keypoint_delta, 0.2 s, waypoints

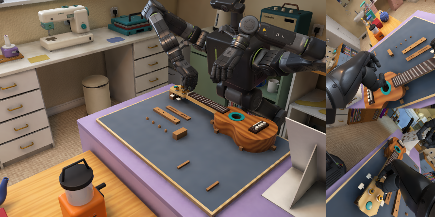R 112 599 1192, 0 100 0, 76 1 -65, 2, tips 15 35 124, 16 58 125, 6 45 63, -10 42 56, -22 42 51. L 215 483 1008, -1 100 0, 77 0 64, 10, tips 17 -29 106, 17 -65 108, 6 -43 74, -10 -40 66, -21 -39 59. Base. Camera 686, 0 51 86, 100 1 0

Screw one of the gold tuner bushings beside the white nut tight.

R500499500506500497494500498t501510497i502491497m500500500r500499501l500500500 L500500500t500500500i500500500m500500500r500500500l500500500 B500500500
